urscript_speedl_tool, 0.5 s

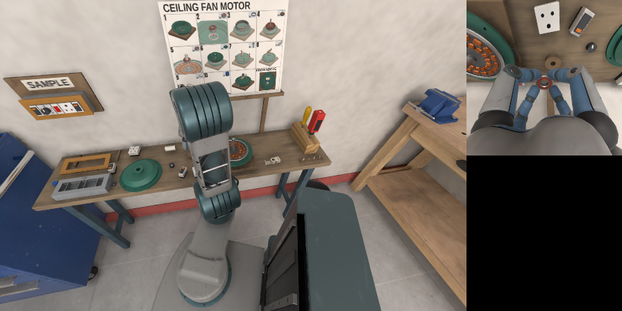R -174 576 606, -6 95 30, -82 -22 53, 30, tips 0 -22 157, 22 0 157, 0 27 157, -27 0 157. Base. Head -78 48. Camera 706, 0 74 67, 100 0 0

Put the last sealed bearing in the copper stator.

speedl(in_tool([-0.160, -0.173, -0.051, 0.15, 0.13, 0.01]), a=5)
rq_move(231)
set_thumb([0.000, 0.000, 0.000])
set_index([0.000, 0.000, 0.000])
set_middle([0.000, 0.000, 0.000])
set_ring([0.000, 0.000, 0.000])
set_base([0.000, 0.000, 0.000])
set_head([0.00, 0.00])
